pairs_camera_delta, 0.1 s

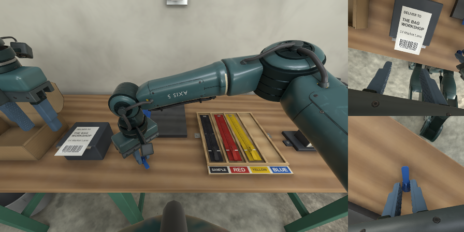R -98 129 416, 1 78 63, -72 44 -54, 17. L -294 19 294, -1 78 63, 100 1 1, 52. Base. Head 0 39. Camera 1192, 0 -78 -63

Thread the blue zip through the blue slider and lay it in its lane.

R: position x=-2 y=-22 z=-8 rotation rx=-0.1 ry=+3.2 rz=+2.6 grip=-3 | L: position x=+22 y=-14 z=+37 rotation rx=+0.1 ry=-0.3 rz=-0.3 | base forward=+0 left=+0 turn_left=+0.0 | head pan=+0.1 tilt=-0.1
